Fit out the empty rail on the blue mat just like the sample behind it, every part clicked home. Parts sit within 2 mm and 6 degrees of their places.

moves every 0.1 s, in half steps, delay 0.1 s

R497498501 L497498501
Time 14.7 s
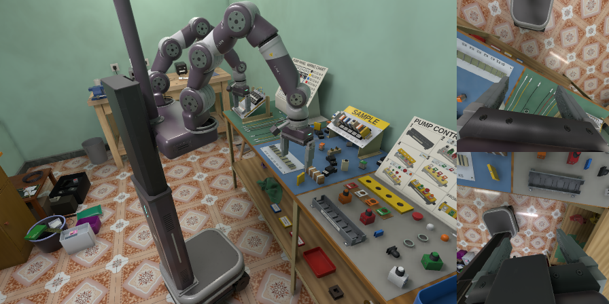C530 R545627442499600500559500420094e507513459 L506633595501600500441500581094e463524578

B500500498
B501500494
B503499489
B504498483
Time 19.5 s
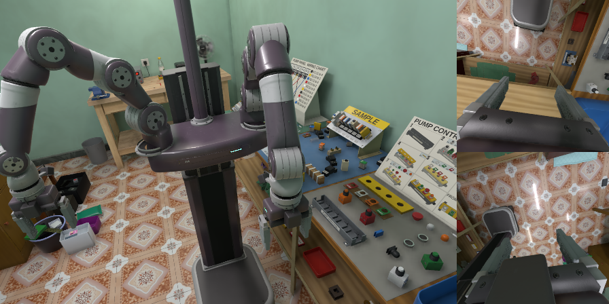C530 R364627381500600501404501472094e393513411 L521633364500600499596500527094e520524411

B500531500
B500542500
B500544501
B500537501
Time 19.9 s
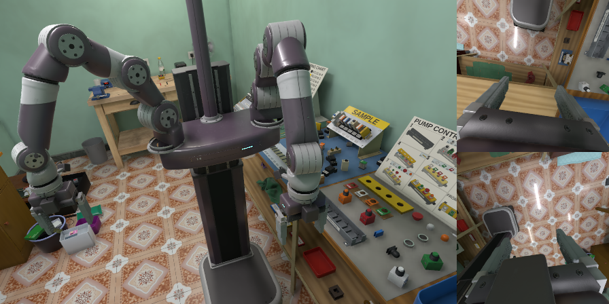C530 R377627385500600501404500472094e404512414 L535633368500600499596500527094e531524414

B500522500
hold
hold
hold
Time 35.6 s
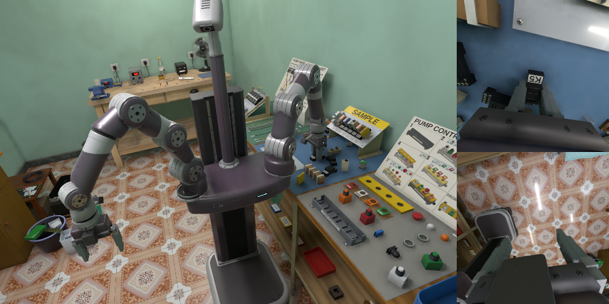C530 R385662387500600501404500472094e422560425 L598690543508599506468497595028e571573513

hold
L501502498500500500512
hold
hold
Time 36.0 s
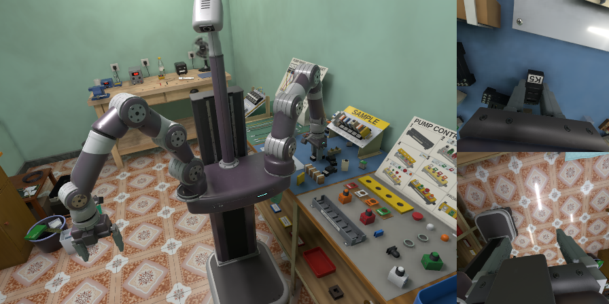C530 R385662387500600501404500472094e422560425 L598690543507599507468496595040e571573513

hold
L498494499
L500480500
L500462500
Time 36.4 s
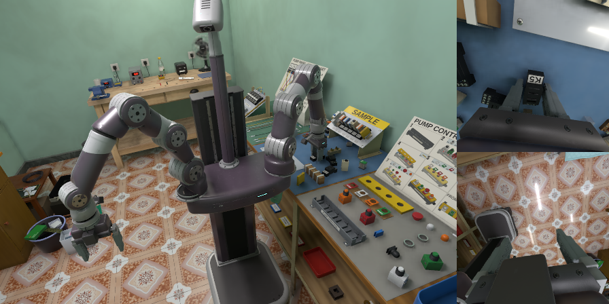C530 R385662387500600501404500472094e422560425 L598690543508599507468496595040e571573513

L502442496
L505428491500496500500
L510426467498488499500
L518432439497478501500
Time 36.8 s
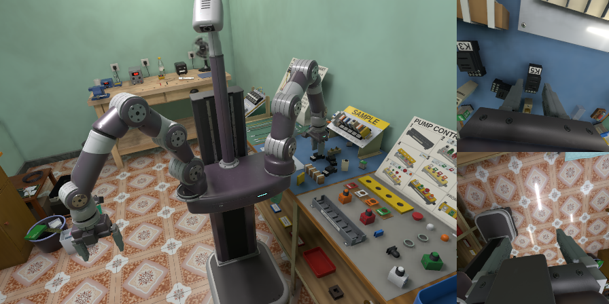C530 R385662387500600501404500472094e422560425 L598677541508599507465496594040e565564504

L528442415497470501500
L533452398496464500540
L535460390494460499540
L534466387493458501540
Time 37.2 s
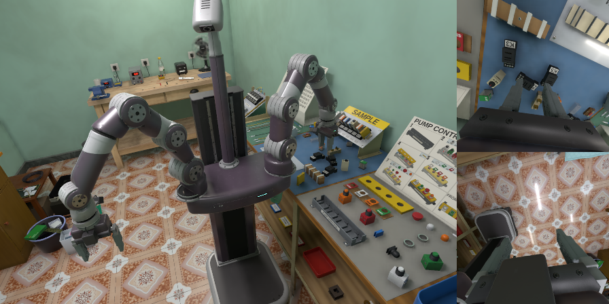C530 R385662387500600501404500472094e422560426 L603666525507599507448497585042e561559493

L535474385493458501512
L536480383494458499500
L536484383494458499500
L537486382494458499500
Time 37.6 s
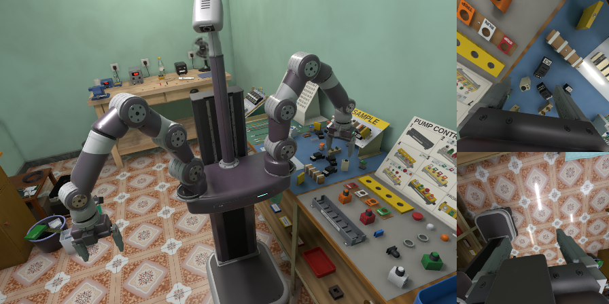C530 R385662387500600501404500472094e422560425 L611660498505600506422500562086e560556481

L537488382494458499500
L536492383494458499500
L537496382493458501500
L537498382493458501500
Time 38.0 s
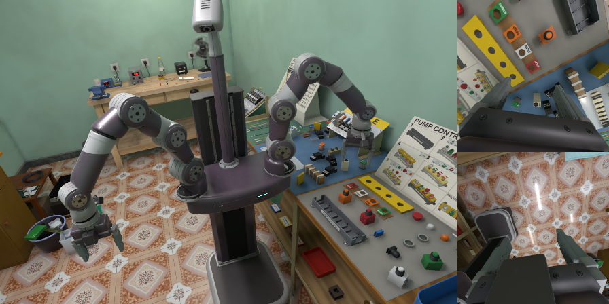C530 R385662387500600501404500472094e422560425 L619658473504600505406502535086e565557473

L537502382496458500500
L537506382496458500500
L537510382496458500500
L536512383494458499500
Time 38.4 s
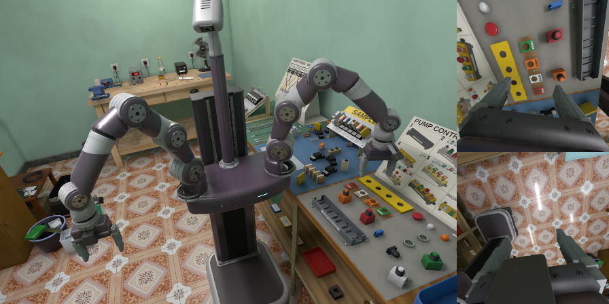C530 R385662387500600501404500472094e422560425 L625658451502600504400501508086e571561466

L534520387496460500500
L531528397496462500500
L525536416496470498500
L517538441496478498500
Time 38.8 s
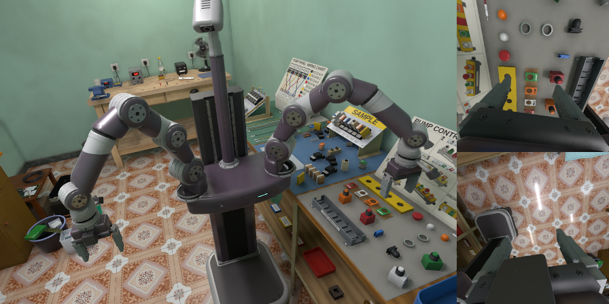C530 R385662387500600501404500472094e422560425 L633662427500600502402501478086e581569454

L508530468
L502520488498496499500
hold
L500502500
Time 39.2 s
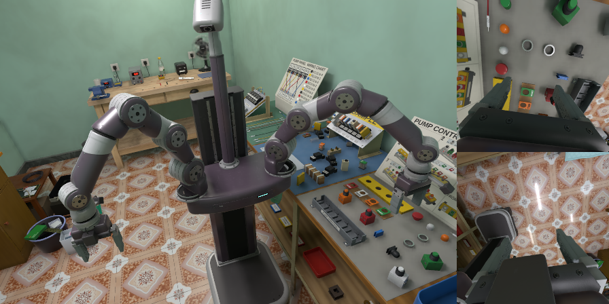C530 R385662387500600501404500472094e422560425 L635669419500600501405501468086e585574448

hold
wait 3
L501498503
L500498504
hold
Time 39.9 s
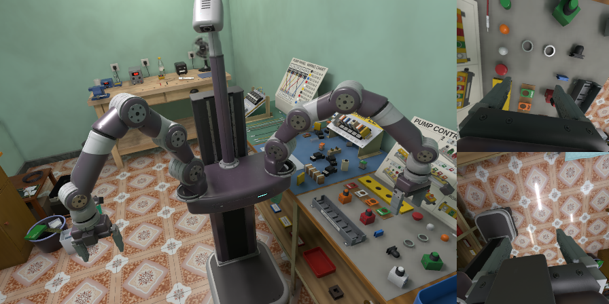C530 R385662387500600501404500472094e422560425 L635669419500600501405501468086e585574448

hold
hold
B498500500
B492500500
B484500501
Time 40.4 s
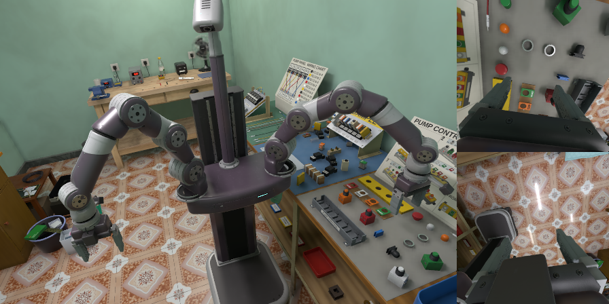C530 R385662387500600501404500472094e422560426 L635669419500600501405501468086e585574448

B476500502
L499496506 B468500502
B460500502
B453500502
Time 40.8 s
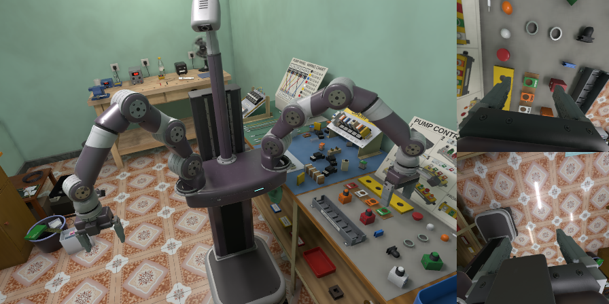C530 R382662398500600501404500472094e420560435 L632669431500600501405501468086e582574458

B447500502
B441500503
B437500503
B433500503
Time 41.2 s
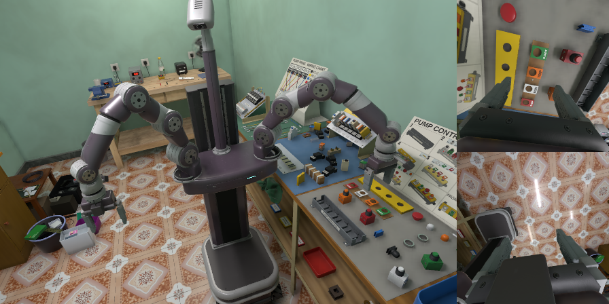C530 R376662420500600501404500471094e414560456 L626669455500600501406501467086e576574480

B430500504
B429500504
B428500503
B429500503
